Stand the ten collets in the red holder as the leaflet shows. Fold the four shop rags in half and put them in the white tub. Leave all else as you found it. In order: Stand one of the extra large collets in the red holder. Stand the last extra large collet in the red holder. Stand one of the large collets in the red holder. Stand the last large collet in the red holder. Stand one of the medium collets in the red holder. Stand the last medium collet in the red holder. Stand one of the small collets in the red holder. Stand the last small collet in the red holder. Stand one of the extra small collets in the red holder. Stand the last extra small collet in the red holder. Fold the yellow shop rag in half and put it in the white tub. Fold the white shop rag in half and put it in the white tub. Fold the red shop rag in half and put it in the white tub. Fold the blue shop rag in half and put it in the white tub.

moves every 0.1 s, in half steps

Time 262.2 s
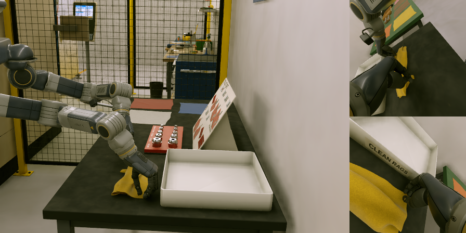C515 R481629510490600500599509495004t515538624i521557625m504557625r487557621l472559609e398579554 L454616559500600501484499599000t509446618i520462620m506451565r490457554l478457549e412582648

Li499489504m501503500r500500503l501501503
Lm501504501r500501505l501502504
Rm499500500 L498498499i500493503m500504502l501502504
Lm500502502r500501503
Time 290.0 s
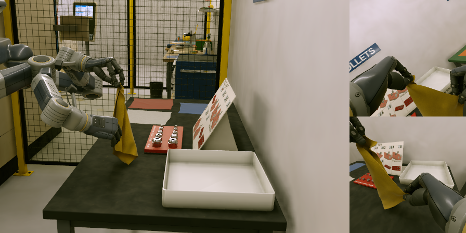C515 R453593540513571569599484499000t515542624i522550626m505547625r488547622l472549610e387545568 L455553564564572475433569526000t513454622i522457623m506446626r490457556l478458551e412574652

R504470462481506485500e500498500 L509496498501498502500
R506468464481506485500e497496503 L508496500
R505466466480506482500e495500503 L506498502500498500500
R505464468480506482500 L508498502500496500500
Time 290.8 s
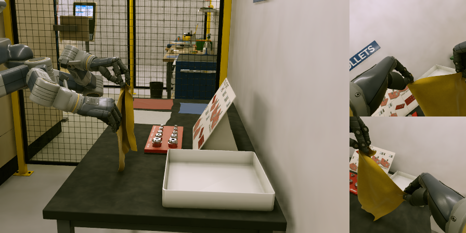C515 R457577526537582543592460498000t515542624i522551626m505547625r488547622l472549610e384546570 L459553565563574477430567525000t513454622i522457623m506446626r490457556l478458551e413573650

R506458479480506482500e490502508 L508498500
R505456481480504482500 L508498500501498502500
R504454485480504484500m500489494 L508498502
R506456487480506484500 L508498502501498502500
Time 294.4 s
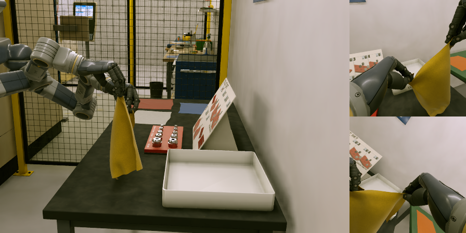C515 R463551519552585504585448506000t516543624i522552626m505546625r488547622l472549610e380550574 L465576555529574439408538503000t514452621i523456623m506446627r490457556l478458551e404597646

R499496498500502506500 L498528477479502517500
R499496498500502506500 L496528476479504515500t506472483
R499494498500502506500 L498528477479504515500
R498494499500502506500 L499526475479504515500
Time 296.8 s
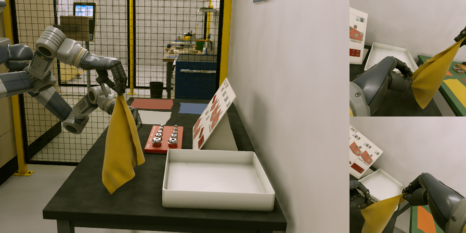C515 R463550519543590502590457504000t516543624i522552626m505546625r488547622l472549610e383551572 L465589541506550414400510499017t516467623i524437626m506434625r490460562l479460556e396610637

Lt499531502i500483500m500483500r500500502l500501504
R498500499 Lt499510500m500494500r500500502
Lt500499500m500500501r500500502l500500502
Lr500500502
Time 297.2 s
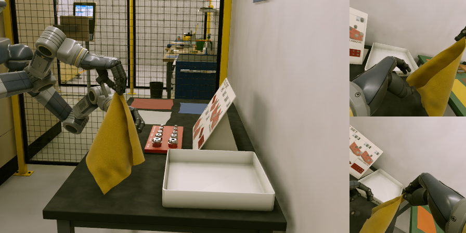C515 R463550519542590502590457504000t516543624i522552626m505546625r488547622l472549610e383550571 L465589541506550414401510499043t515483624i524426625m506424625r490460564l479461559e396611637

Lm500502500r500500502
hold
hold
hold
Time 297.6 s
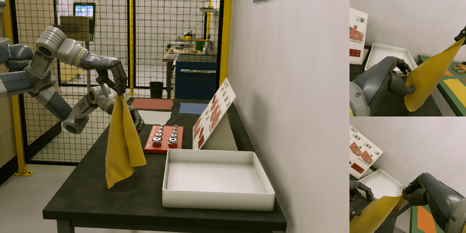C515 R463550519542591502590458504000t516543624i522552626m505546625r488547622l472549610e383550571 L465589541506550414401510499041t515481624i524426625m506426625r490460566l479461560e396610637

hold
hold
hold
hold
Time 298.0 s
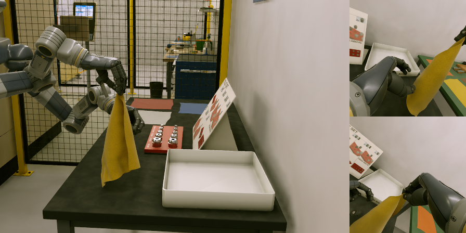C515 R463550519542591502590458504000t516543624i522552626m505546625r488547622l472549610e383550571 L465589541506550414401510499041t515481624i524426625m506426625r490460566l479461560e396610637

hold
hold
hold
L497502503
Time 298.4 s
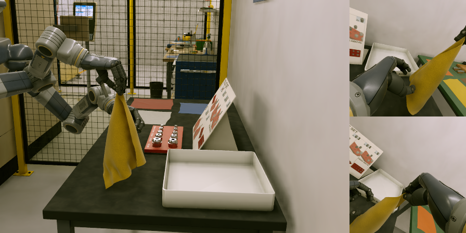C515 R463550519542591502590458504000t516543624i522552626m505546625r488547622l472549610e383550571 L465589542506550414401510499041t515481624i524426625m506426625r490460566l479461560e396610637

L495504511
L493506519
L494506523
L494506523
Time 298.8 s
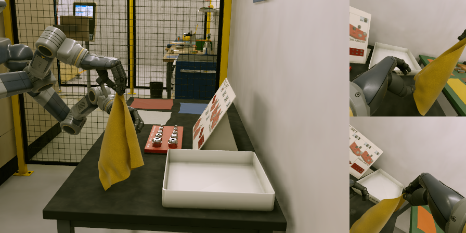C515 R463550519542591502590458504000t516543624i522552626m505546625r488547622l472549610e383550571 L464590546506550414401510499041t515481624i524426625m506426625r490460566l479461560e393612639

L494506523
L493506525
L493504525
L496504524
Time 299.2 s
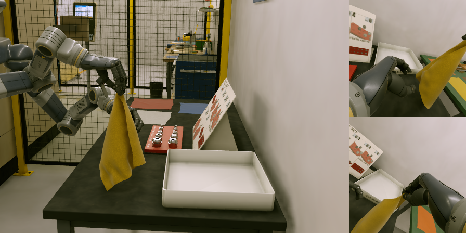C515 R463550519542591502590458504000t516543624i522552626m505546625r488547622l472549610e383550571 L463592552506550414401510499041t515481624i524426625m506426625r490460566l479461560e388614641

L495504519
L496504513
L497502510e495498511
L496500505
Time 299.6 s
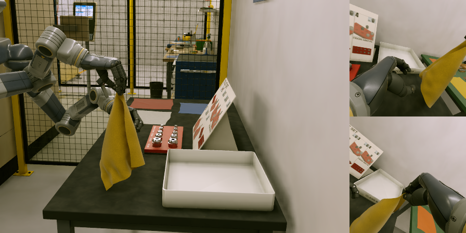C515 R463550519542591502590458504000t516543624i522552626m505546625r488547622l472549610e383550571 L463592555506550414401510499041t515481624i524426625m506426625r490460566l479461560e386615643

hold
hold
hold
hold
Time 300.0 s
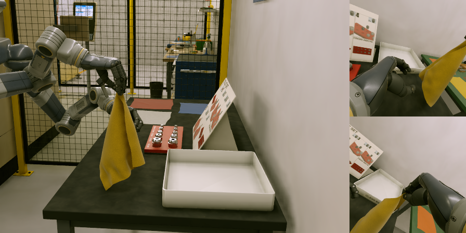C515 R463550519542591502590458504000t516543624i522552626m505546625r488547622l472549610e383550571 L462592555506550414401510499041t515481624i524426625m506426625r490460566l479461560e386615644

hold
hold
hold
hold
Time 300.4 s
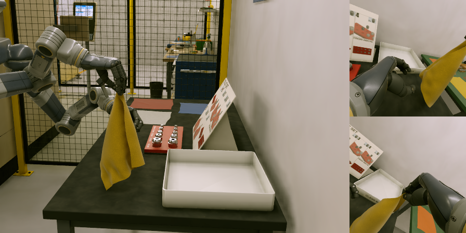C515 R463550519542591502590458504000t516543624i522552626m505546625r488547622l472549610e383550571 L462592555506550414401510499041t515481624i524426625m506426625r490460566l479461560e386615644

hold
hold
hold
hold
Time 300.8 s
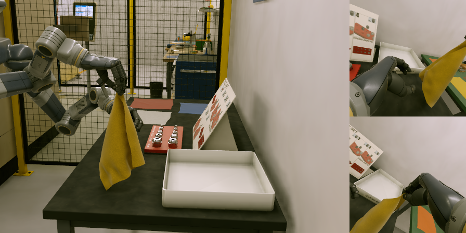C515 R463550519542591502590458504000t516543624i522552626m505546625r488547622l472549610e383550571 L462592555506550414401510499041t515481624i524426625m506426625r490460566l479461560e386615644

hold
hold
hold
hold
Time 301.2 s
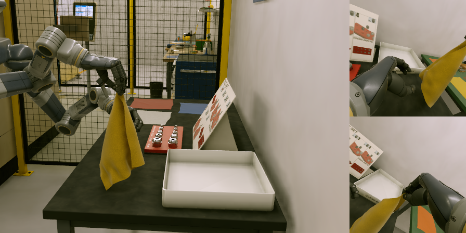C515 R463550519542591502590458504000t516543624i522552626m505546625r488547622l472549610e383550571 L462592555506550414401510499041t515481624i524426625m506426625r490460566l479461560e386615644

hold
hold
hold
hold
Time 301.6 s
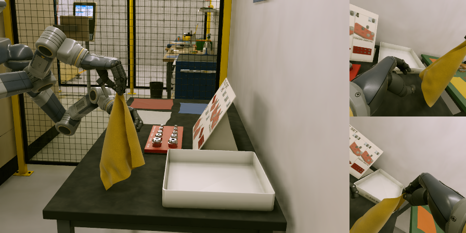C515 R463550519542591502590458504000t516543624i522552626m505546625r488547622l472549610e383550571 L462592555506550414401510499041t515481624i524426625m506426625r490460566l479461560e386615644

hold
hold
hold
hold
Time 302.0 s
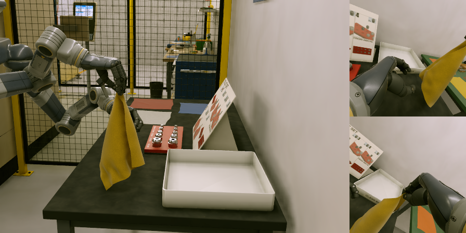C515 R463550519542591502590458504000t516543624i522552626m505546625r488547622l472549610e383550571 L462592555506550414401510499041t515481624i524426625m506426625r490460566l479461560e386615644

hold
hold
hold
hold
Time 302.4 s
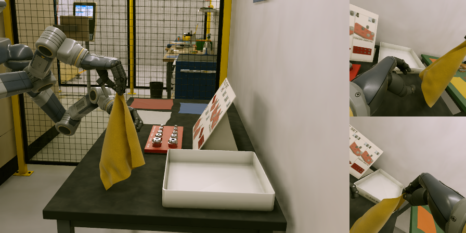C515 R463550519542591502590458504000t516543624i522552626m505546625r488547622l472549610e383550571 L462592555506550414401510499041t515481624i524426625m506426625r490460566l479461560e386615644

hold
hold
hold
hold
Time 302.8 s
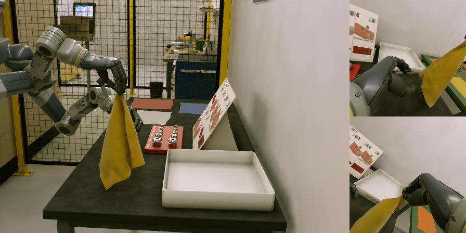C515 R463550519542591502590458504000t516543624i522552626m505546625r488547622l472549610e383550571 L462592555506550414401510499041t515481624i524426625m506426625r490460566l479461560e386615644

hold
hold
hold
hold
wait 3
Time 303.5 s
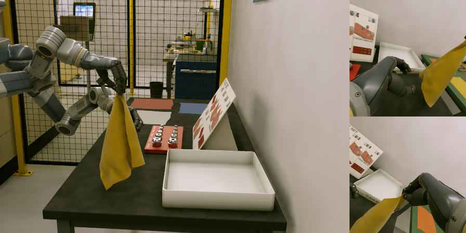C515 R463550519542591502590458504000t516543624i522552626m505546625r488547622l472549610e383550571 L462592555506550414401510499041t515481624i524426625m506426625r490460566l479461560e386615644

Re517528492
Re537562477
Re553580459
Re553586450
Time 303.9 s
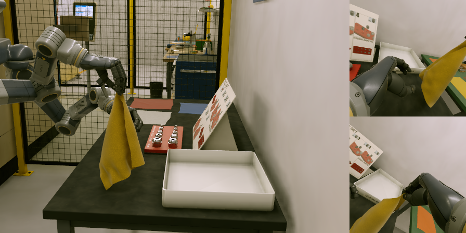C515 R463550519543591502590457504000t516543624i522552626m505546625r488547622l472549610e390562567 L462593555506550414401510499041t515481624i524426625m506426625r490460566l479461560e386615644

R499498498e552576440 L499498498
Re547570434
Re542562431
Re539554426
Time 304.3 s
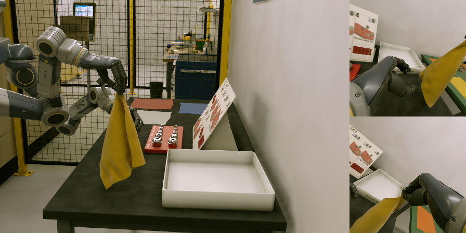C515 R463550519542591502590457504000t516543624i522552626m505546625r488547622l472549610e400577553 L463592555506550414401510499041t515481624i524426625m506426625r490460566l479461560e385614643

Re536548421
Re531542419
Re527534418
Re523528417
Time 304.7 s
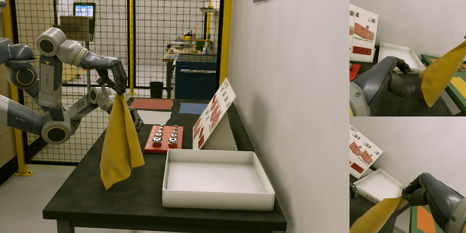C515 R463550519542591502590458504000t516543624i522552626m505546625r488547622l472549610e407586535 L463592555506550414401510499041t515481624i524426625m506426625r490460566l479461560e386615644

Re519522416
Re515516415
Re512510412
Re509504413
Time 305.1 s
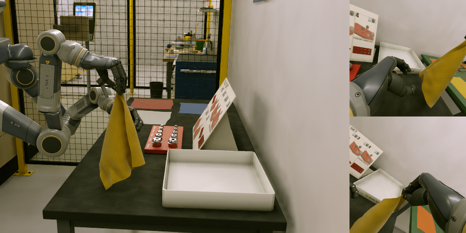C515 R463550519542591502590458504000t516543624i522552626m505546625r488547622l472549610e411590516 L463592555506550414401510499041t515481624i524426625m506426625r490460566l479461560e386615644

Re505498414
Re503492414
Re499486413
Re495482414
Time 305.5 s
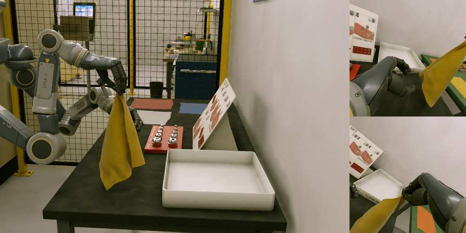C515 R463550519542591502591458504000t516543624i522552626m505546625r488547622l472549610e412588497 L463593555506551414401510499041t515481624i524426625m506426625r490460566l479461560e386615644

Re490474414
Re488468416
Re487468428
R496498499500494500500e488482453
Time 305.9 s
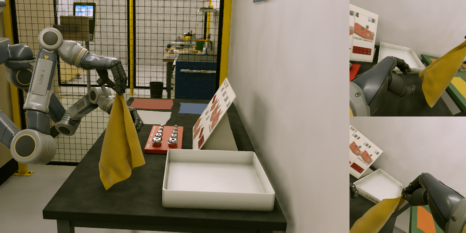C515 R463550519542591502591458504000t516543624i522552626m505546625r488547622l472549610e409582479 L463593555506551414401510499041t515481624i524426625m506426625r490460566l479461560e386615644

R496496499500486500500
R496496499500478500500
R496496499500474500500
R497496497501472498500
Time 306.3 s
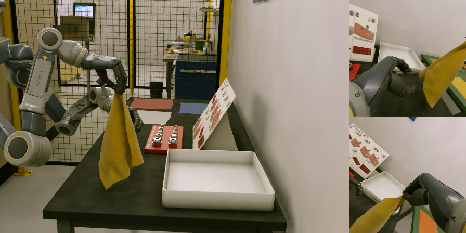C515 R463550519541591507590458515000t516543624i522552626m505546625r488547622l472549610e407582476 L463592555506551414401510499041t515481624i524426625m506426625r490460566l479461560e386615644

R497494497501472498500t505536479
R496494499500472500500
R494496498500470500500
R496496499502470501500
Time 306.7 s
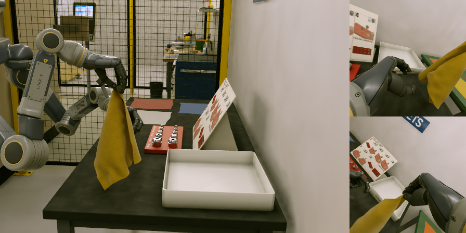C515 R462549519539591517583458536000t515543624i522551626m505546625r488547622l472549610e406584475 L463592555506551414401510499041t515481624i524426625m506426625r490460566l479461560e386615644

R496496499500472500500
R496496499500472500500
R496494499500472500500
R496494499500472500500
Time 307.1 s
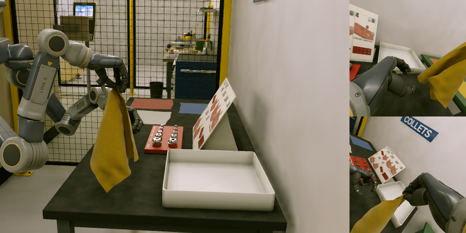C515 R462548519534591525573458553000t515543624i522551626m505547625r488547622l472549610e406584474 L463592555506551414401510499041t515481624i524426625m506426625r490460566l479461560e386615644

R496496499500472500500
R497496497500472500500
R496496499500472500500
R498496499500472500500
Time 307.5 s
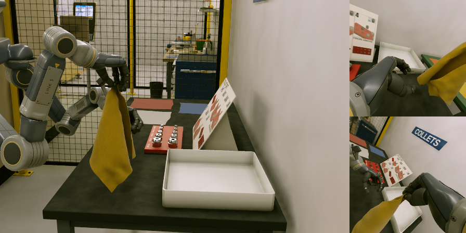C515 R461547519528591531561458568000t515543624i522551626m505547625r488547622l472549610e406583474 L463592555506551414401510499041t515481624i524426625m506426625r490460566l479461560e386615644

R498494501500470500500
R496496501500470500500
R496496499500472500500
R498496499500476500500e505482497
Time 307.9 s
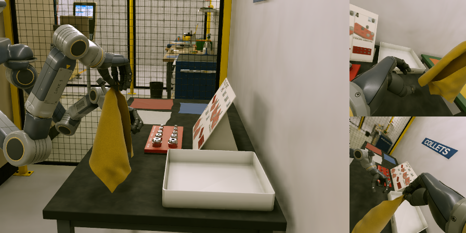C515 R461547519520591537544458579000t514544624i522550626m505547626r488547622l472549610e408579475 L463592555506551414401510499041t515481624i524426625m506426625r490460566l479461560e386615644

R498496499500478500500e501480488
R496496499500482500500
R496496499500488500500e498488491
R498498501
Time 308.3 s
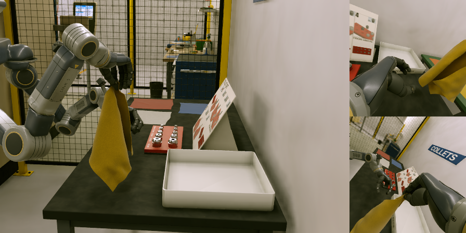C515 R461546519515591539533458584000t514544624i522550626m505548626r488547622l472549610e408576473 L463592555506551414401510499041t515481624i524426625m506426625r490460566l479461560e386615644

hold
hold
hold
hold
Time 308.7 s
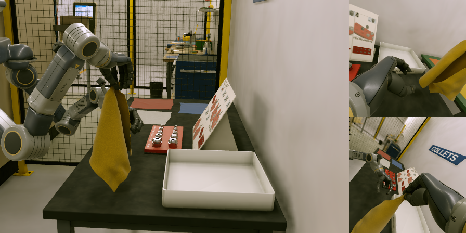C515 R461546519515591539533458585000t514544624i522550626m505548626r488547622l472549610e408575473 L463592555506551414401510499041t515481624i524426625m506426625r490460566l479461560e385615644

hold
hold
hold
hold
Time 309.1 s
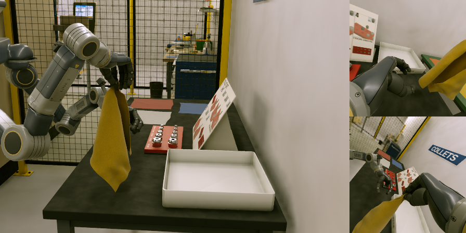C515 R461546519515591539533458585000t514544624i522550626m505548626r488547622l472549610e408576473 L463592555506551414401510499041t515481624i524426625m506426625r490460566l479461560e385615644

hold
hold
hold
hold
R497498503
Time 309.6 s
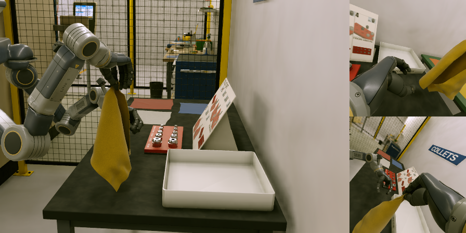C515 R461546519515591539533458585000t514544624i522550626m505548626r488547622l472549610e408576473 L463592555506551414401510499041t515481624i524426625m506426625r490460566l479461560e386615644

hold
hold
hold
hold
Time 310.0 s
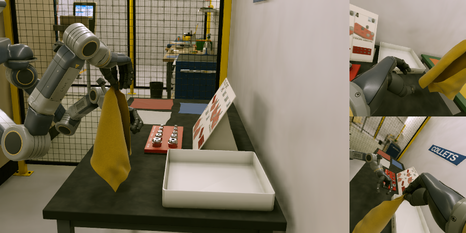C515 R461546519515591539533458585000t514544624i522550626m505548626r488547622l472549610e408576473 L463592555506551414401510499041t515481624i524426625m506426625r490460566l479461560e385615644

hold
hold
hold
hold
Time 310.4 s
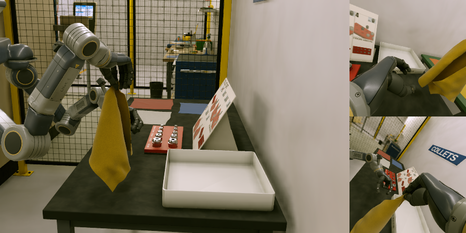C515 R461546519515591539533458585000t514544624i522550626m505548626r488547622l472549610e408576473 L463592555506551414401510499041t515481624i524426625m506426625r490460566l479461560e385615644

hold
hold
hold
hold
